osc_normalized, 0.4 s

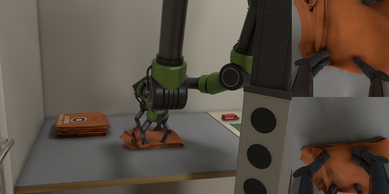R 524 -128 827, -2 8 -100, -58 -81 -5, 55, tips 0 -35 145, 12 36 146, -12 37 146. L 411 -50 827, 13 4 -99, -54 -83 -11, 56, tips 0 41 144, 12 -33 147, -12 -32 146. Base. Camera -412 794 1307, 70 -67 -24, -69 -72 2

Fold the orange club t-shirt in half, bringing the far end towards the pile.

[0.021, 0.031, -0.001, -0.018, 0.003, 0.001, 0.12, 0.000, -0.018, 0.004, 0.000, 0.011, 0.002, 0.000, 0.011, 0.003, 0.020, 0.028, 0.002, -0.023, 0.002, -0.001, -0.12, 0.000, 0.019, 0.005, 0.000, -0.030, 0.000, 0.000, -0.039, -0.001, 0.000, 0.000, 0.000]
